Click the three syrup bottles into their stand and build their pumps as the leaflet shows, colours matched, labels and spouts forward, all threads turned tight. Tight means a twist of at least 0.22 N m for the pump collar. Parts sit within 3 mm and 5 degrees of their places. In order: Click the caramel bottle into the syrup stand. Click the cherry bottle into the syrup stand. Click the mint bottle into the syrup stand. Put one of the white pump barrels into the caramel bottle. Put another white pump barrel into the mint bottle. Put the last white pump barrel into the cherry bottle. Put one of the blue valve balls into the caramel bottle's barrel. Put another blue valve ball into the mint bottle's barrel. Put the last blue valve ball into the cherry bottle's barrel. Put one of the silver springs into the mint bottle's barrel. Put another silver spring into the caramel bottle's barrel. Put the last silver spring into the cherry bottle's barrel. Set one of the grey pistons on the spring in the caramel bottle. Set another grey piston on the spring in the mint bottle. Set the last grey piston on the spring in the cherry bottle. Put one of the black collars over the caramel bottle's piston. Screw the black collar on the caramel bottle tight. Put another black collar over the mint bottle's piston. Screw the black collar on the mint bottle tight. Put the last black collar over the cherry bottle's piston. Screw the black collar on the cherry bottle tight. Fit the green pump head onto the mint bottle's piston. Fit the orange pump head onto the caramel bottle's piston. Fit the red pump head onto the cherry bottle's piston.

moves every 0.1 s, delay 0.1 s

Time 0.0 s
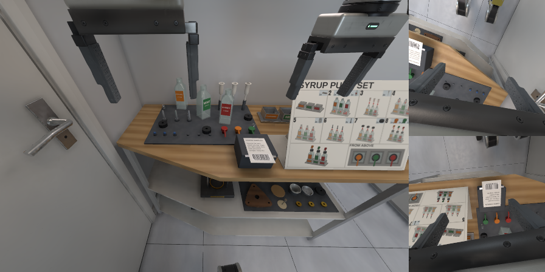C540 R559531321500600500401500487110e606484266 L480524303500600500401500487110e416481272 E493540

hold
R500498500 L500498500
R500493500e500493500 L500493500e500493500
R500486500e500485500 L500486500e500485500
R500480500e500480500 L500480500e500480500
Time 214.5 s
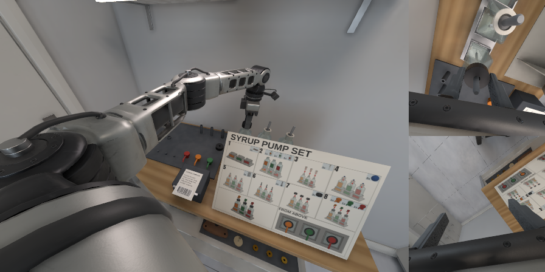C539 R608531239500600500428500570110e593484169 L548591381500600500478500403042e489534340 E544540

L500504500500532500500
L500504500500544500500
L500504500500549500500
L500504500500551500500e498500500
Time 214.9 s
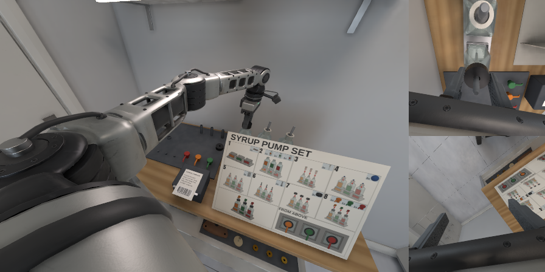C539 R608531239500600500428500570110e594484169 L548591381500600500430500428042e489535340 E544540

L500504500500551500500e498497500
L500504500500550500500
L500504500500550500500
L500504500500551500500
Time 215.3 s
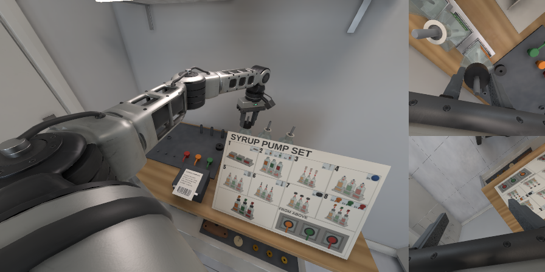C539 R608530239500600500428500570110e593484169 L548591381500600500401500487042e489534340 E544540

L500504500500551500500
L500504500500550500500
L500504500500550500500
L500504500500551500500e501499501
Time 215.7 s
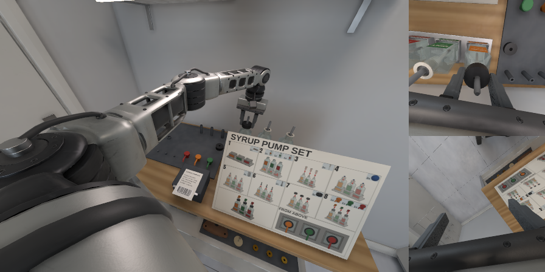C539 R608530239500600500428500570110e593484170 L548591381500600500425500567042e489535340 E544540

L500504500500551500500e501498501
L500504500500550500500
L500504500500550500500
L500504500500550500500
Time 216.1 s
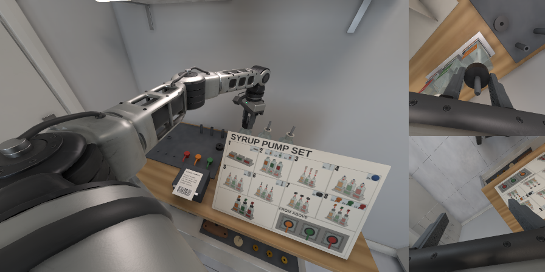C539 R608530239500600500428500570110e593484170 L548591381500600500492500600042e489534340 E544540

L500504500500551500500
L500504500500551500500
L500504500500550500500e500500500
L500504500500550500500e500499500
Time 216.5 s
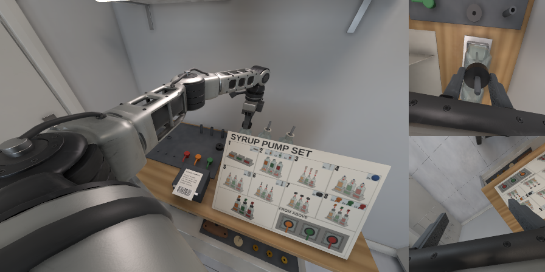C539 R608530239500600500428500570110e593484170 L548591381500600500556500583042e489535340 E544540

L500504500500551500500e500501500
L500504500500551500500e500502500
L500504500500550500500
L500504500500547500500
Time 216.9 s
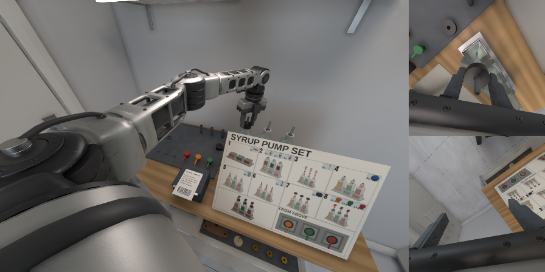C539 R608531239500600500428500570110e594484170 L548591381500600500599500512042e489535340 E544540

L500504500500529500500
L500504500500510500500
hold
hold
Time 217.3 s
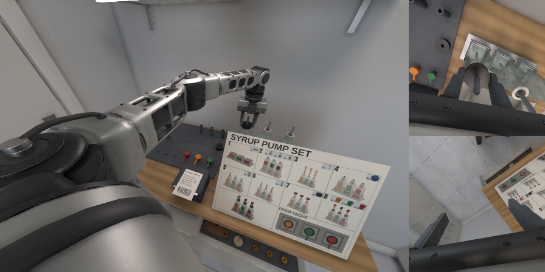C539 R608531239500600500428500570110e594484169 L548592381500600500597500477042e489535340 E544540

L500504500500522500500
L500504500500541500500e499500500
L500503500500536500500e499499500
L500502500500524500500
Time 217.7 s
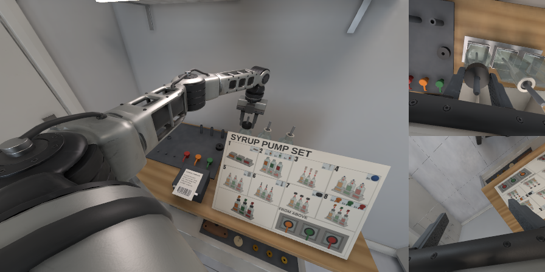C539 R608531239500600500428500570110e594484169 L548592381500600500582500443042e489535340 E544540

L500502500500513500500
hold
hold
L500502500500500500510
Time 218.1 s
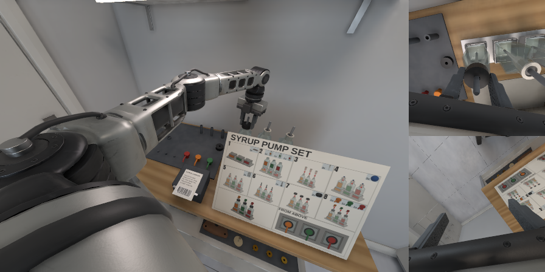C539 R608531239500600500428500570110e594484169 L548592381500600500572500431042e489535340 E544540

L500502500500500500508
hold
hold
L500499500500499500500
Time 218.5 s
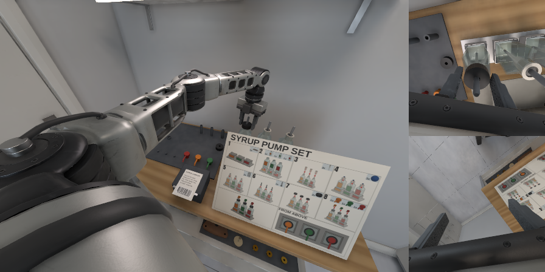C539 R608531239500600500428500570110e594484169 L548592381500600500572500431050e489535340 E544540

L500500500500492500500
L501500500500483500500
L500500500500469500500
L500500500500456500500
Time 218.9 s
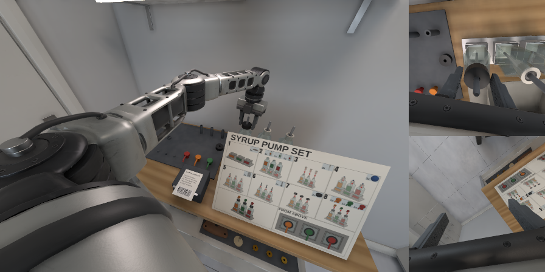C539 R608531239500600500428500570110e594484169 L548592381500600500581500441050e489535340 E544540

L500500500500451500500e501497501
L500500500500450500500
L500499500500450500500
L500500500500451500500
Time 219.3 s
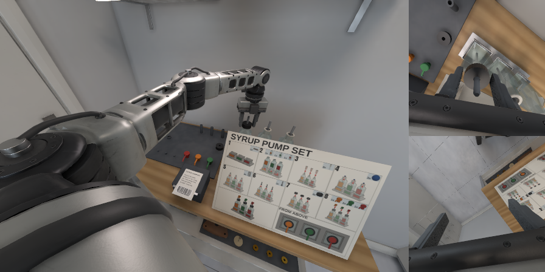C539 R608530239500600500428500570110e593484169 L548591381500600500600500508050e489534340 E544540

L500501500500451500500
L500500500500450500500
L500500500500450500500e500498500
L500500500500450500500
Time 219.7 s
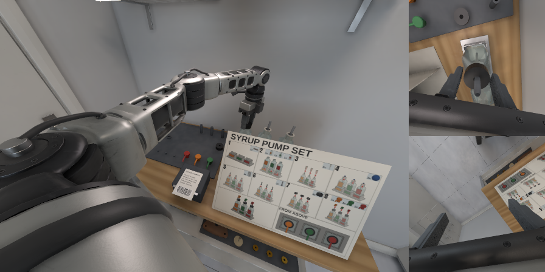C539 R608530239500600500428500570110e593484169 L548592381500600500559500581050e489535340 E544540

L500500500500451500500
L500500500499451500500
L500500500499450500500e502498500
L500500500500450500500
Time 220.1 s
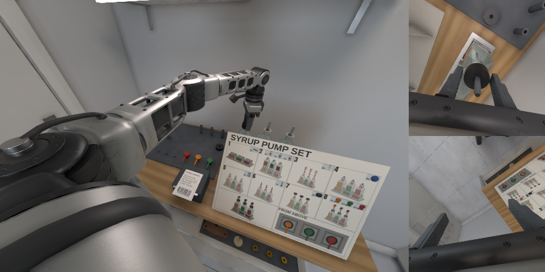C539 R608531239500600500428500570110e593485169 L548592381500600500487500599050e489535340 E544540

L500499500500450500500
L500499500500450500500
L500500500500451500500
L500500500500451500500e499498500
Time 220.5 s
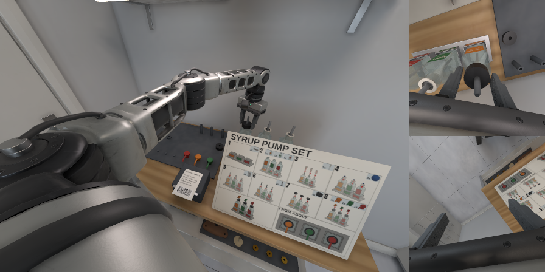C539 R608530239500600500428500570110e593484169 L548591381500600500422500562050e489535340 E544540

L499500500500450500500
L500500500500450500500
L500501500500450500500
L501500500500451500500
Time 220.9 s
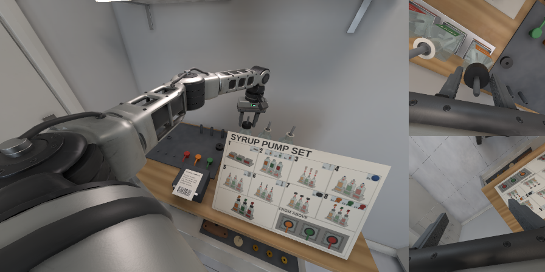C539 R608530239500600500428500570110e593484169 L548592381500600500400500491050e489535340 E544540

L500500500500451500500e500497500
L500500500500450500500
L500499500500450500500
L500500500500453500500
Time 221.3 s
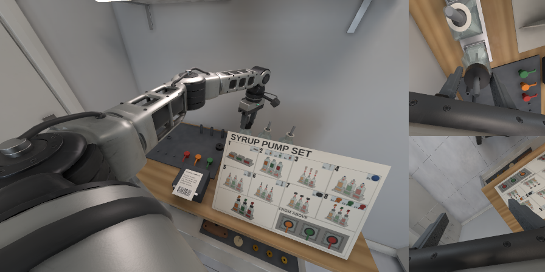C539 R608530239500600500428500570110e593484169 L548591381500600500435500424050e489534339 E544540

L500500500500464500500
L500500500500476500500
L500500500500488500500
hold
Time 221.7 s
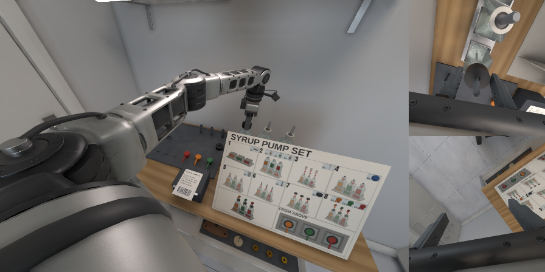C539 R608530239500600500428500570110e593484169 L548591381500600500478500403050e490535339 E544540

hold
L500500500500500500486
hold
hold
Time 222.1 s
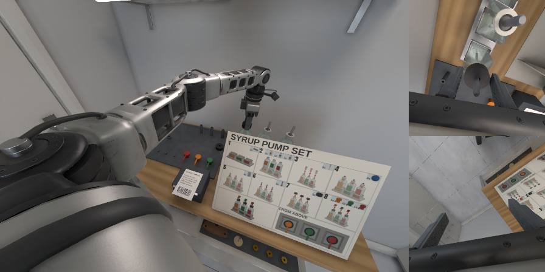C539 R608530239500600500428500570110e593484169 L548591381500600500479500402042e490535339 E544540

hold
L500500500500502500500
L500502500500508500490
L500503500500518500500
L500504500500533500500e499499500
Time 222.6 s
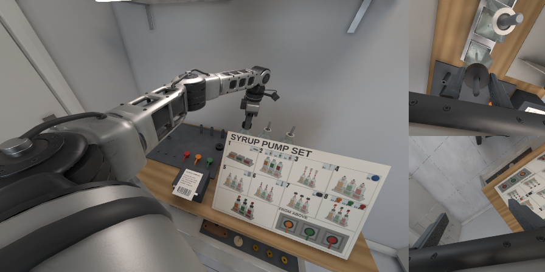C539 R608530239500600500428500570110e593484169 L548591381500600500470500405042e490535340 E544540

L500504500500546500500e500497501
L500504500500551500500
L500504500500553500500
L500504500500553500500
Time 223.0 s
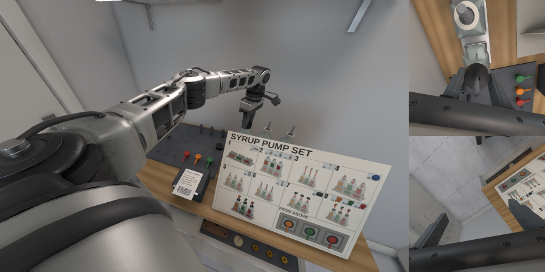C539 R608530239500600500428500570110e593484170 L548591381500600500416500445042e489534340 E544540

L500504500500553500500
L500504500500553500500
L500504500500553500500e501500501
L500504500500553500500e501499501
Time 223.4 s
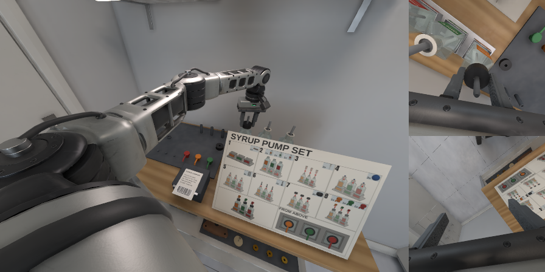C539 R608530239500600500428500570110e593484170 L548591381500600500403500522042e489534340 E544540

L500504500500553500500
L500504500500553500500
L500504500499553500500
L501504500499553500500
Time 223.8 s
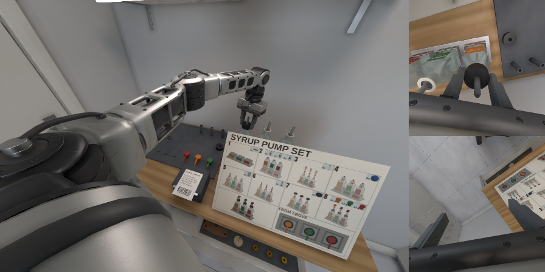C539 R608531239500600500428500570110e594484169 L548592381500600500448500586042e489535340 E544540

L501504500500553500500e501500500
L500504500500553500500e500499501
L500504500500553500500
L500504500500553500500
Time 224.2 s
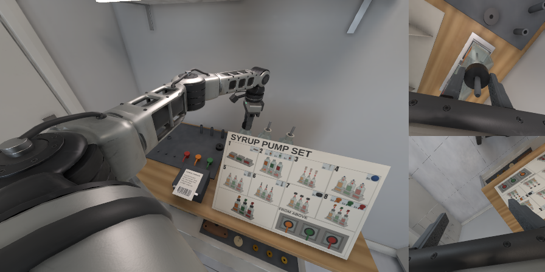C539 R608531239500600500428500570110e594484169 L548592381500600500526500597042e489535340 E544540

L501504500500553500500
L501504500500553500500
L500504500500553500500e501499501
L500504500500553500500e501498501
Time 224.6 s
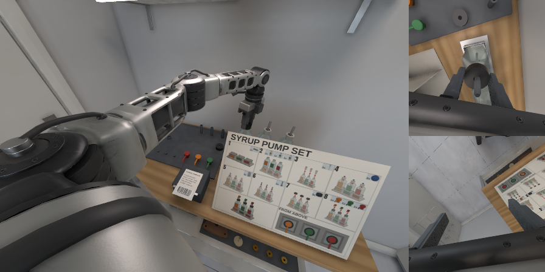C539 R608531239500600500428500570110e594484170 L548592381500600500582500557042e489535340 E544540

L500504500500553500500
L500504500500553500500
L500504500500549500500
L500504500500531500500
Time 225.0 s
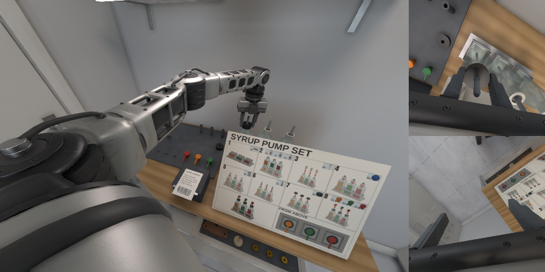C539 R608530239500600500428500570110e593484170 L548592381500600500598500480042e489535340 E544540

hold
hold
hold
L500503500500509500500
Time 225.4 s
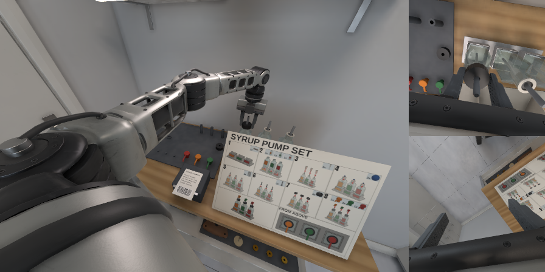C539 R608530239500600500428500570110e593484170 L548592381500600500590500455042e489535340 E544540

L500502500500516500500
L500501500500512500500
hold
hold
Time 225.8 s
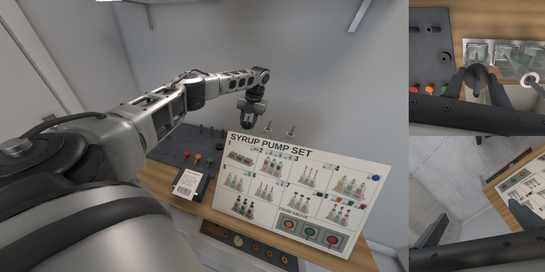C539 R608530239500600500428500570110e593484169 L548592381500600500582500443041e489535340 E544540

L500501500500504500500
L500501500500507500500
L500501500500508500500
L500501500500508500500
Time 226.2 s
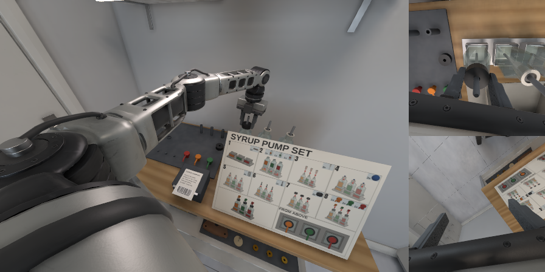C539 R608530239500600500428500570110e593484169 L548592381500600500578500438041e489535340 E544540

L500501500500506500500
hold
hold
L500501500500502500510
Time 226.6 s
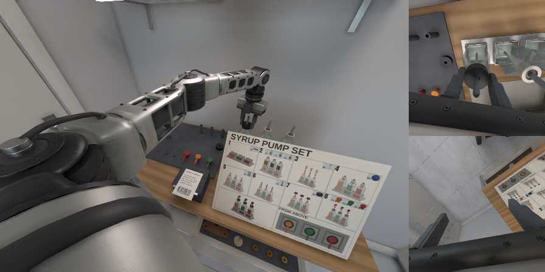C539 R608530239500600500428500570110e593484169 L548592381500600500575500434041e489535340 E544540

L500501500500502500509
hold
hold
hold
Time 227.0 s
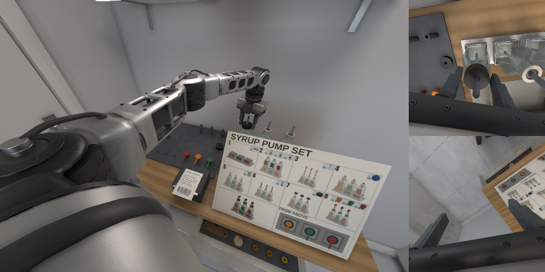C539 R608530239500600500428500570110e593484169 L548592381500600500574500433050e489535340 E544540

hold
L500490500
Re500499500 L499480500500499500500e499487501
L495469501500496500500
L488464502499491501508
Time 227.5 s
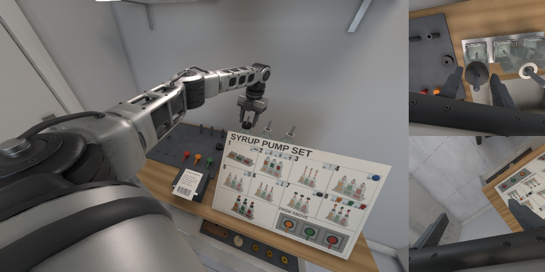C539 R608530239500600500428500570110e593484169 L548586381500600500575500434050e488531340 E544540

L477470504498481501500
L467482506498472501500
L458496507497465501500
L452507508497460501500e455504508
